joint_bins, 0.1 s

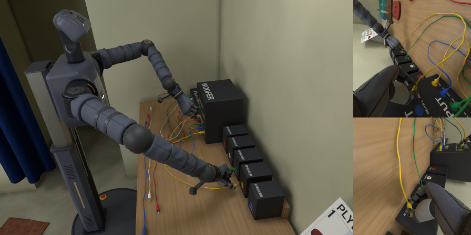R joints 85 51 -134 68 17 20 3, 637 -385 48, 70 -17 -70, 5 98 -20, 1, tips 15 35 125, 16 58 126, 7 45 65, -10 42 58, -22 41 52. L joints 92 28 -113 105 41 -36 -4, 570 15 177, 68 12 -72, 3 98 20, 1, tips 14 -36 124, 16 -59 126, 7 -44 65, -10 -42 57, -22 -41 52. Torso joints 724. Base. Camera 335 -1157 915, 10 84 -53, 98 -16 -7

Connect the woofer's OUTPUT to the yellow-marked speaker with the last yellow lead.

127 128 131 126 123 129 133 0 128 128 128 128 128 128 128 128 128 128 128 128 128 128 128 128 128 128 126 129 129 127 0 128 128 128 128 128 128 128 128 128 128 128 128 128 128 128 128 128 128 128
